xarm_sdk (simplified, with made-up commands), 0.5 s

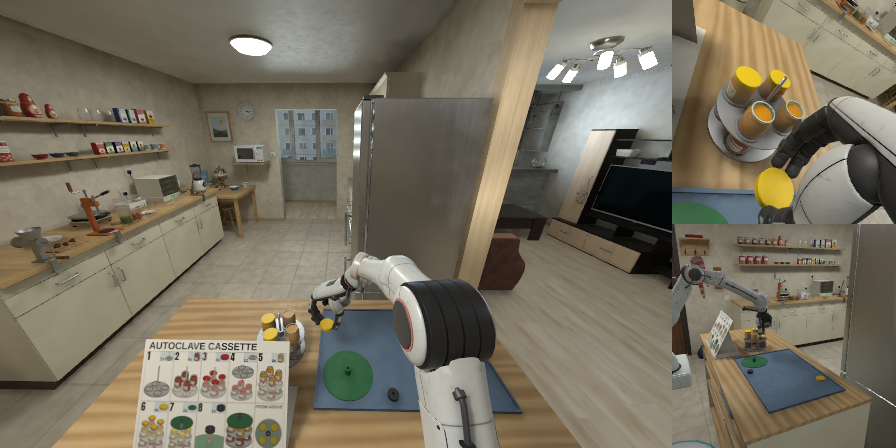R 679 190 173, -1 -1 -100, 47 89 -1, 46, tips 21 32 177, 33 99 178, 9 99 178, -14 59 82, -31 58 75. Base. Camera 35 157 819, 93 0 -37, 0 -100 0
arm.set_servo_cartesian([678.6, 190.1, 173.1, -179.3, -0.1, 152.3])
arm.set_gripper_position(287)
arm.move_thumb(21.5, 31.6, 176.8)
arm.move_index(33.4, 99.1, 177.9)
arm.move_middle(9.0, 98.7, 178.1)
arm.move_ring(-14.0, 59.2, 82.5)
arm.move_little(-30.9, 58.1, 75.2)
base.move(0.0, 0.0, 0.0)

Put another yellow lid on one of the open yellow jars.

arm.set_servo_cartesian([728.7, 299.0, 204.6, -180.1, 0.0, 146.8])
arm.set_gripper_position(194)
arm.move_thumb(21.9, 38.5, 175.7)
arm.move_index(33.3, 96.4, 177.3)
arm.move_middle(9.0, 95.2, 177.2)
arm.move_ring(-14.4, 58.7, 82.9)
arm.move_little(-30.1, 57.6, 75.5)
base.move(0.1, 0.0, 0.0)
